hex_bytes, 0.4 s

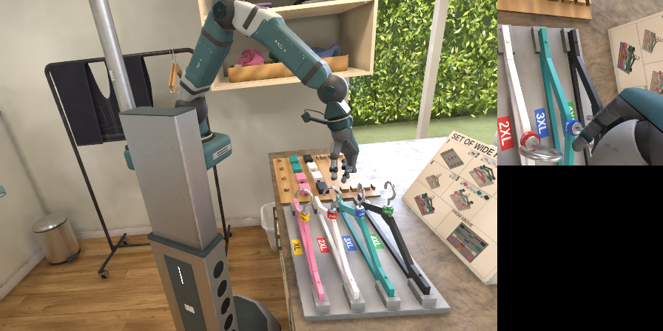R 217 355 689, -31 84 -45, 77 50 39, 14, tips 15 26 125, 15 67 125, 7 44 75. Base. Camera 603, -4 39 92, 99 10 0

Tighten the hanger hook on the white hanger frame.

86F77D8338016355AEDAB800800800800800800800800800800800800
